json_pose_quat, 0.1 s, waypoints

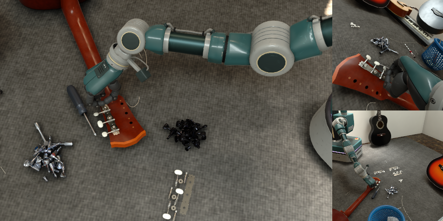R 585 -550 49, 3 16 -99, 97 -22 -1, 0, tips 18 40 105, 19 52 106, 7 44 65, -10 43 58, -22 41 53. Camera 823 -86 1004, -34 -33 -88, -80 60 8
{"arm": {"position": [0.585, -0.550, 0.049], "rotation": [0.054, -0.780, -0.621, -0.063], "gripper": 0.000, "thumb": [0.018, 0.040, 0.105], "index": [0.019, 0.052, 0.106], "middle": [0.007, 0.044, 0.065], "ring": [-0.010, 0.043, 0.058], "little": [-0.022, 0.041, 0.053]}}

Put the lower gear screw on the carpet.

{"arm": {"position": [0.587, -0.548, 0.039], "rotation": [0.057, -0.779, -0.620, -0.068], "thumb": [0.018, 0.035, 0.106], "index": [0.018, 0.059, 0.108], "middle": [0.007, 0.043, 0.073], "ring": [-0.010, 0.040, 0.065], "little": [-0.022, 0.040, 0.056]}}
